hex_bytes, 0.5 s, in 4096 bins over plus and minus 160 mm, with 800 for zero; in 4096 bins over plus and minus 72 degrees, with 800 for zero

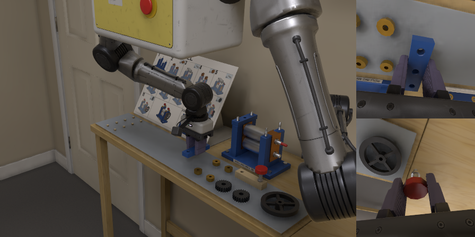R 349 530 873, 0 100 1, 95 0 -32, 34. L 60 604 1154, 0 100 0, -66 0 75, 26. Base. Camera 668, 0 40 92, 100 -1 0

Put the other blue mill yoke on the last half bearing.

800800800800800800FFF68D673329800800800FFF800800800
